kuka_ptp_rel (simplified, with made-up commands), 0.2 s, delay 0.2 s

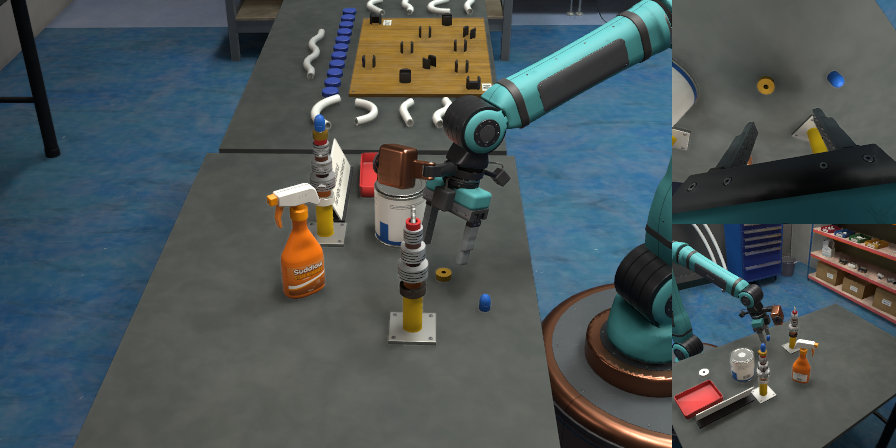R joints -13 -12 120 6 56 -20, 562 133 85, 25 15 -96, -50 86 0, 78. Camera 939 1421 967, -12 -84 -53, -98 17 -4

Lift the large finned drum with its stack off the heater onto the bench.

PTP_REL {A1 -2.11, A2 -1.66, A3 1.47, A4 0.88, A5 -7.56, A6 2.20}
